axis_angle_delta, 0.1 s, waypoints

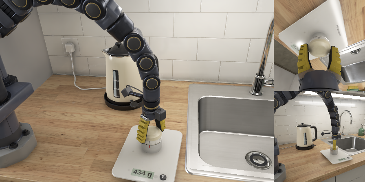R 451 58 76, -1 -1 -100, 61 79 -1, 54. Camera 543 -477 537, -20 84 -51, 98 20 -5

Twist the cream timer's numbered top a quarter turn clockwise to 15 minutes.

position: 0.0 0.0 -0.9; rotation: 0.09 -0.66 -0.74 0.1; gripper: 4.8
